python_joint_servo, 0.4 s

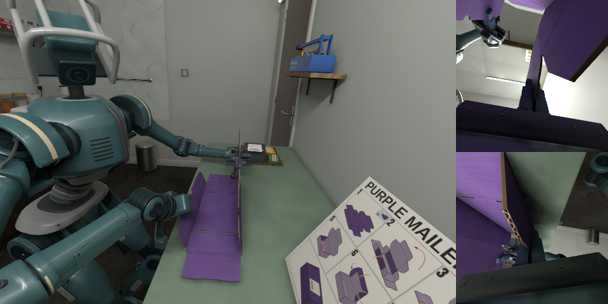R joints 55 57 -72 130 -107 41 -38, 373 -49 50, 22 75 -62, -91 -7 -41, 3. L joints 35 40 -31 77 -31 71 -92, 515 160 135, 8 -98 21, 100 9 4, 3. Torso joints 320. Base. Camera 549 -580 469, -10 93 -36, 99 12 5
right.servo_j([0.952, 0.998, -1.249, 2.269, -1.864, 0.719, -0.668])
right.gripper.move(0.003)
left.servo_j([0.606, 0.693, -0.536, 1.338, -0.536, 1.246, -1.603])
left.gripper.move(0.003)
torso.move(0.320)
base.move(0.000, 0.000, 0.000)

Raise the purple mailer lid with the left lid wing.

right.servo_j([0.955, 0.990, -1.250, 2.270, -1.882, 0.729, -0.657])
right.gripper.move(0.000)
left.servo_j([0.790, 0.621, -0.665, 1.077, -0.510, 1.238, -1.195])
left.gripper.move(0.000)
